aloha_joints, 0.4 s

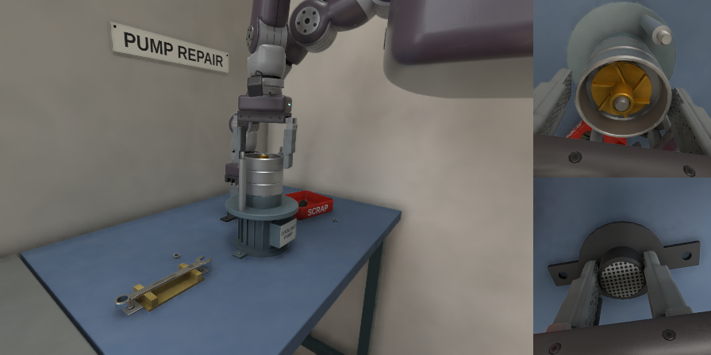R joints -11 83 15 50 -1 31 12, 535 -100 24, 0 -1 -100, 0 100 0, 42. L joints -29 57 -9 119 -2 13 -43, 385 12 186, 0 1 -100, 96 26 0, 94. Torso joints 858. Base. Camera 56 447 276, 58 -79 -23, -80 -60 3
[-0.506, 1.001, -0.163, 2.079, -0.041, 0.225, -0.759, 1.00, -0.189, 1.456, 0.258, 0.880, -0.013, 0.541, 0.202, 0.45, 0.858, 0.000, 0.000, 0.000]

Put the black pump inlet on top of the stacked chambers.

[-0.495, 0.917, -0.176, 2.117, -0.030, 0.286, -0.746, 1.00, -0.192, 1.294, 0.304, 1.007, -0.009, 0.529, 0.201, 0.31, 0.858, 0.000, 0.000, 0.000]
